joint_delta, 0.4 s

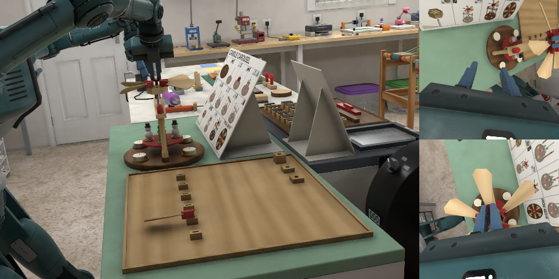R joints 117 -4 -108 72 -46 56 -25, 451 180 240, 1 47 -88, 100 -1 0, 7. L joints 96 86 -85 99 -61 79 -10, 434 381 213, 25 -51 -82, -44 -82 37, 48. Torso joints 405. Base. Camera 429 -1167 450, 12 95 -29, 99 -14 -8

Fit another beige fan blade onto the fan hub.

R498497500496500505497514 B500500500
